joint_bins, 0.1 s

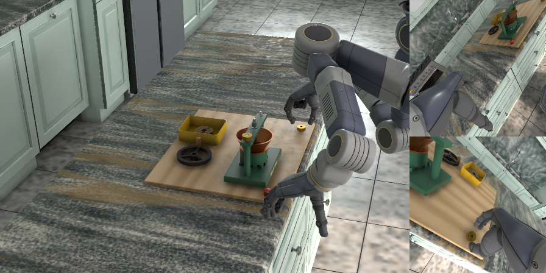R joints 43 10 15 101 24 -84 -45, 366 -468 931, 0 0 -100, 98 -18 0, 38, tips 15 20 125, 24 73 125, 7 74 125, -9 40 65, -22 39 60. L joints -21 100 102 122 -66 -101 -135, 369 290 1084, 0 0 -100, -82 57 0, 96, tips 15 12 123, 21 -105 124, 4 -106 125, -13 -107 122, -28 -104 102. Torso joints 697. Base. Camera 384 1392 1865, 14 -87 -47, -99 -14 -3

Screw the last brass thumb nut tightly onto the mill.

128 127 128 126 128 130 127 102 128 128 128 128 128 128 128 128 128 128 128 128 128 128 128 128 128 128 128 128 128 128 255 128 128 128 128 128 128 128 128 128 128 128 128 128 128 128 128 128 128 128
